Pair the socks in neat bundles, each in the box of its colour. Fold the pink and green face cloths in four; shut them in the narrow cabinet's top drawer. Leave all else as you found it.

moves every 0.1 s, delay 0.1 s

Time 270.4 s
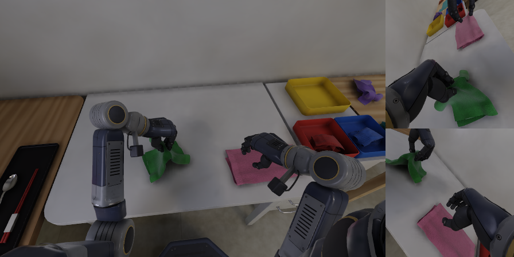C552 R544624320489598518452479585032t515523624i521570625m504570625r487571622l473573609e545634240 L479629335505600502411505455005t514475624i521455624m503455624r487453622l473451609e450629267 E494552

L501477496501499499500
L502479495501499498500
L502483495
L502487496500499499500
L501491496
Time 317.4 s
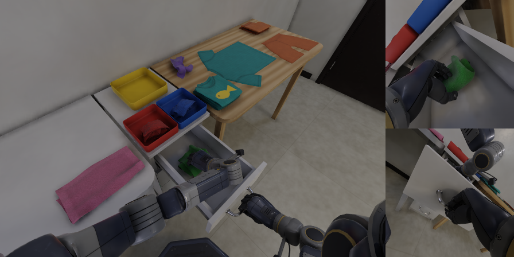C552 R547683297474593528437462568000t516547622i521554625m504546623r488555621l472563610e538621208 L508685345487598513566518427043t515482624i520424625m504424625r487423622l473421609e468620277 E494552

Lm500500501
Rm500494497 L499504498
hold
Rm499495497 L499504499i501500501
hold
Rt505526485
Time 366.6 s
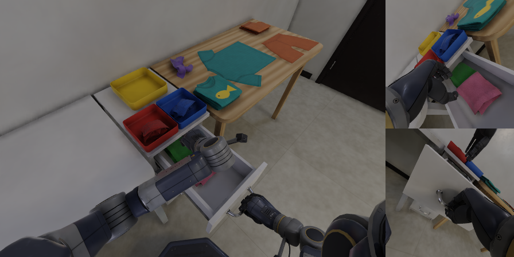C552 R547683296474593528438462568000t516547622i520555626m505545623r488551621l473563609e538621208 L503643340495599511540513409044t515483624i521424625m504424625r487423621l473421609e449623278 E494552

L476473480501514500500e478508484
Rr500497499 L474476480501514500500e479509482
L473480480501514500500e482510476
Rt504527484 L472484480500514501500e486510470
Rr501496498 L470487479500511501500e491510465
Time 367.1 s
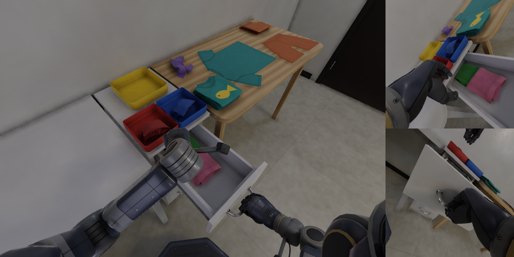C552 R548682296474593528438462568000t516547622i520555626m505545623r488551621l474563609e538621208 L490629330499599514515514402044t515483624i521424625m504424625r487423621l473421609e438628267 E494552

L469490479500508500500
Rt504527485 L467492478500507500500
Rr500497499 L465493478500507500500
Rr500498499 L463494477500506500500
Rr500497499 L463495477500506501500
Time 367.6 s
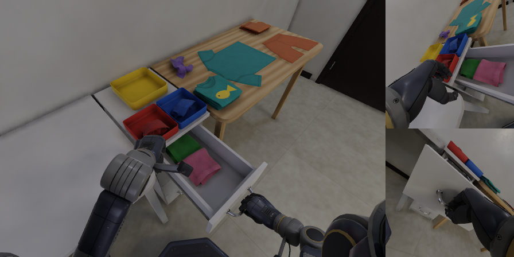C552 R548683297474593528438462568000t516547622i520555626m505545623r489551621l474563609e538622209 L473624318501599514498514401044t515483624i521424625m504424625r487423621l473421609e439634244 E494552

L466496479500506501500
L470498482500505501500
Rr500496498 L476499486500504501500
Rt505527485 L483500490500503500500
Rl499500500 L491500495
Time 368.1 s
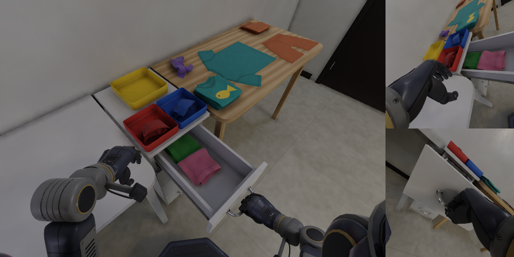C552 R548683297474593528438462568000t516547622i520555626m505545623r488551621l474563609e538622209 L455622309502599514488514402044t515483624i521424625m504424625r487423621l473421609e452633226 E494552

Rr501496498 L497500498
hold
Rl498499500
R499497500
R495497503l498498500
R491497508r500497499l500498500
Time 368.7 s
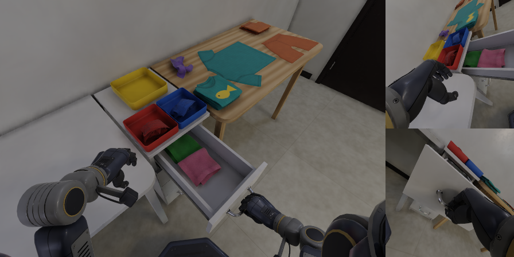C552 R548683297474593528438462568000t516546622i520554626m505545623r488550621l471563609e538622209 L453622307502599514487514402044t515483624i521424625m504424625r487423621l473421609e454632225 E494552

R485497515l501497500
R481497519
R479497521r501496498l501497499
R479497521l501497499
R480497521
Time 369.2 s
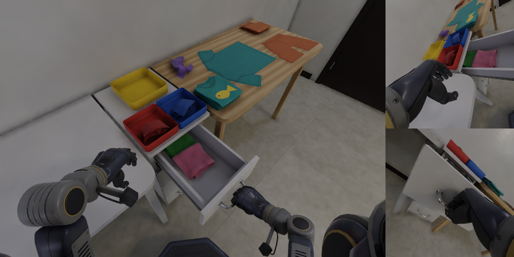C552 R540683305474593528438462568000t516546622i520554626m505545623r488550621l472562609e539623211 L453622307502599514487514402044t515483624i521424625m504424625r487423621l473421609e454632225 E494552

R480497521r500497499
R480497521
R480497521l501498500
R480497521r500496498
R480497521l502498499
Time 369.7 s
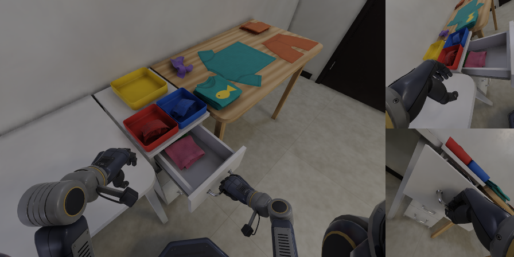C552 R530683317474593527437462568000t516546622i520554626m505544623r488550621l472562609e542626216 L453622307502599514487514402044t515483624i521424625m504424625r487423621l473421609e454632225 E494552

R480497521l502497499
R480497521r501496498l501498499
R481497520l501499500
R481497520
R481497520
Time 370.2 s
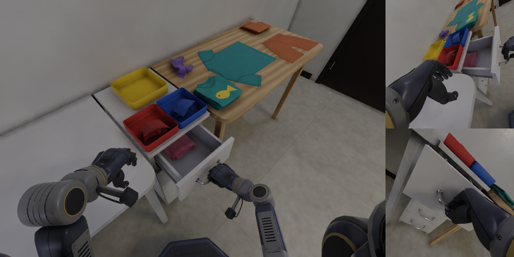C552 R519683328474593527437462568000t516546622i520554626m505544623r488550621l473562609e546630224 L453622307502599514487514402044t515483624i521424625m504424625r487423621l473421609e454632225 E494552

R481497521r501497499
R481497521
R481497520
R481497520l501498499
R481497520r500497498
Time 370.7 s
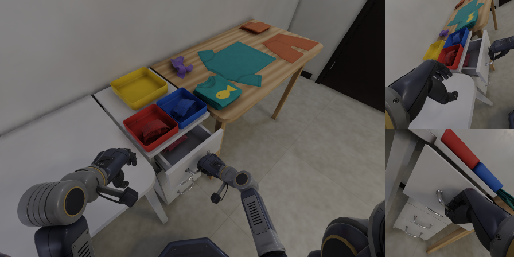C552 R508683340474593527437462568000t516546622i520554626m505544623r489550621l473562609e549633235 L453622307502599514487514402044t515483624i521424625m504424625r487423621l473421609e454632225 E494552

R481497520
R482497520l501499500
R484497518
R487497515
R490497511
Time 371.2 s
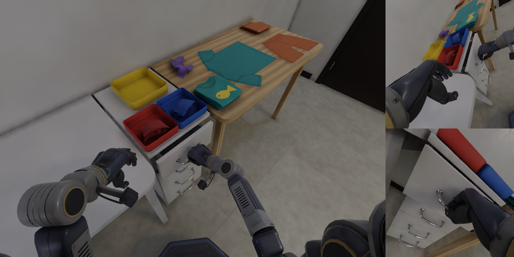C552 R498683351474593527437462568000t516546622i520554626m505544623r488550621l473563609e552634248 L453622307502599514487514402044t515483624i521424625m504424625r487423621l473421609e454632225 E494552

R493497507
R497497503
hold
Rl501499499
hold
R500497500
R500497501l501500500
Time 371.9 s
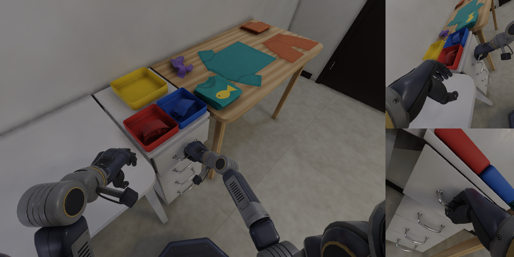C552 R495683354474593528437462568000t516546622i520554626m505545623r488550621l474563609e552634252 L453622307502599514487514402044t515483624i521424625m504424625r487423621l473421609e454632225 E494552

R499497502t505528485
R497497504
R496497505t506528485l499500500
R496497505
R496497504l496500500
